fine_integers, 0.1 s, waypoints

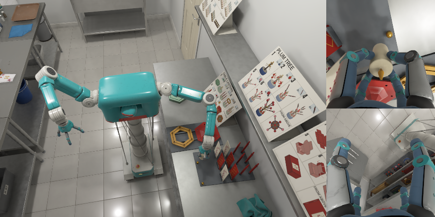R 293 -385 1284, 0 0 -100, 0 100 0, 126, tips 0 -73 123, 72 0 123, 0 72 123, -72 0 123. L 453 483 973, 1 -1 -100, 41 -91 1, 34, tips 0 24 122, 24 0 122, 0 -23 122, -24 0 122. Base. Camera 1039 72 2451, -58 10 -81, 18 98 0
29335,-38511,128366,7,-31398,-3,12610,0,-7256,12322,7239,0,12327,0,7237,12328,-7239,0,12327,45294,48315,97344,30609,6528,59,3387,0,2400,12194,2358,0,12216,0,-2327,12162,-2369,0,12175,0,0,0

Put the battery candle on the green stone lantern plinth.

29312,-38578,128308,8,-31407,-8,12610,0,-7253,12323,7235,0,12329,0,7235,12329,-7235,0,12329,46564,47942,97957,30853,5249,53,1961,0,1019,11516,214,0,11171,0,-230,11164,-331,0,11229,27,2,0
